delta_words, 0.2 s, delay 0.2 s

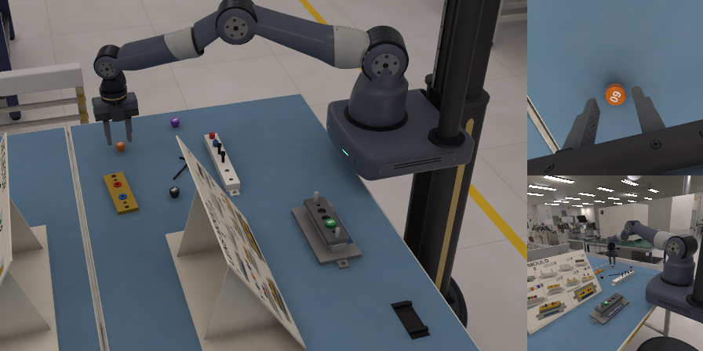R -371 1070 1666, 0 100 0, 95 0 31, 42. Base. Camera 1910, 1 58 81, 100 -1 0

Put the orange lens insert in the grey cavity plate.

R down 15 B500500500
